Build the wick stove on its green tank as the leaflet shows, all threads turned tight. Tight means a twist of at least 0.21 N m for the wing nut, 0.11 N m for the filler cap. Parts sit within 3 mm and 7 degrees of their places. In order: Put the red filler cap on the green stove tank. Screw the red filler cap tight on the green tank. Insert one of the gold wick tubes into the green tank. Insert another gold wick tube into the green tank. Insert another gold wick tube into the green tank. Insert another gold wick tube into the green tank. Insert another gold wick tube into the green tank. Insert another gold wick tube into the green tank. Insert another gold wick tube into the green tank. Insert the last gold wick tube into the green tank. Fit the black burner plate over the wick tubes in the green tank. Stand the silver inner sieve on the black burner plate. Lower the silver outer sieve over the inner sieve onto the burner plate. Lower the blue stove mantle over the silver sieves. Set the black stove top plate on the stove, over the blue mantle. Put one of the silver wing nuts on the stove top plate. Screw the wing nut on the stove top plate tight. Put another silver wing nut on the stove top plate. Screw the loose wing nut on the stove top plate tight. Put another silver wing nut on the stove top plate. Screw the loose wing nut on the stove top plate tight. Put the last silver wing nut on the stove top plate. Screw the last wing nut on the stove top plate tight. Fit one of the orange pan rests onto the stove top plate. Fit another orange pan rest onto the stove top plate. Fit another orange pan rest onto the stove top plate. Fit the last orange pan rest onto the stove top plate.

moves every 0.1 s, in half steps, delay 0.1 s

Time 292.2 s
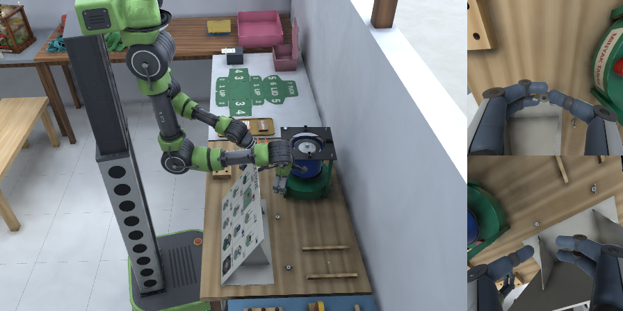C541 R535776521500600500463500407030t500476630i512523631m488523631e443728514 L511805579500600499600500493005t500513629i512495629m488486631e419728618

L536368507500452500500
L542370490502452501500
L546374474502454501500
L554382456502456501500
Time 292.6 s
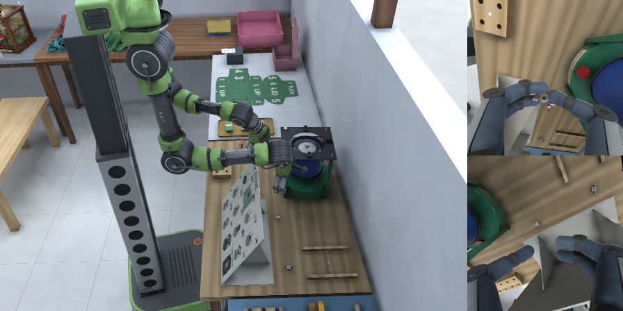C541 R535776521500600500463500407030t500476630i512523631m488523631e443728514 L518785579501600499598500519005t500513629i512495629m488486631e421727616

L564394442501456503500
L574412433501458503500
L581430430501460503500
L580456438502466501500
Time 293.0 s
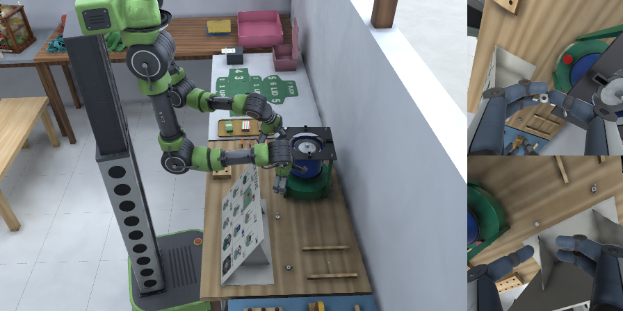C541 R535776521500600500463500407030t500476630i512523631m488523631e443728514 L531766568500600499588501547005t500513629i512495629m488486631e442721603

L571482452503472499500
L546508472
L521522489500492500500
L504520500
